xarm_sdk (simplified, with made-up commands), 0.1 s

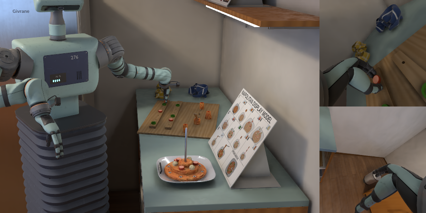R 418 -203 216, 0 0 -100, 100 0 0, 81, tips 13 -10 103, 18 89 104, 3 90 105. L -243 751 36, 0 0 -100, 81 -59 0, 28, tips 13 -19 105, 17 -60 105, 4 -60 105. Base. Camera 1555 -619 752, -76 56 -32, 59 81 0
right.set_servo_cartesian([418.4, -203.4, 216.4, -179.9, 0.0, 90.0])
right.set_gripper_position(850)
right.move_thumb(12.7, -10.3, 103.3)
right.move_index(17.8, 89.0, 104.3)
right.move_middle(3.4, 89.6, 105.3)
left.set_servo_cartesian([-242.7, 751.1, 35.6, -179.9, 0.1, 54.0])
left.set_gripper_position(299)
left.move_thumb(13.0, -18.9, 104.9)
left.move_index(17.3, -59.9, 105.2)
left.move_middle(3.8, -59.8, 105.2)
base.move(0.0, 0.0, 0.0)

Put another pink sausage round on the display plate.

right.set_servo_cartesian([418.2, -203.1, 216.5, -179.9, 0.0, 90.0])
right.move_thumb(12.6, -10.3, 103.3)
left.set_servo_cartesian([-242.8, 751.0, 35.3, -179.8, 0.2, 54.0])
left.set_gripper_position(207)
left.move_thumb(13.0, -24.9, 104.9)
left.move_index(17.3, -54.9, 105.2)
left.move_middle(3.8, -54.8, 105.2)
base.move(0.2, -0.2, 0.0)
